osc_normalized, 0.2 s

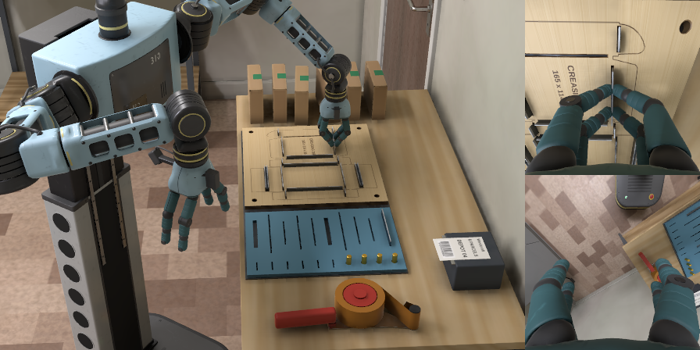R 438 -254 1168, 0 0 -100, 0 100 0, 112, tips 19 -66 131, 19 66 131, -19 66 131, -19 -66 131. L 289 578 842, 0 0 -100, 83 56 0, 0, tips 19 6 130, 19 -6 130, -19 -6 131, -19 6 131. Base. Camera 1151 -1137 2056, -44 69 -57, 85 53 -2

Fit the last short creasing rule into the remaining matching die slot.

[0.000, 0.000, 0.000, 0.000, 0.000, 0.000, -1.00, 0.000, 0.000, 0.000, 0.000, 0.000, 0.000, 0.000, 0.000, 0.000, 0.000, 0.000, 0.000, 0.000, 0.000, -0.026, 0.000, 0.000, 0.000, 1.00, 0.000, 0.000, 0.000, 0.000, 0.000, 0.000, 0.000, 0.000, 0.000, 0.000, 0.000, 0.000, 0.000, 0.000, 0.000]
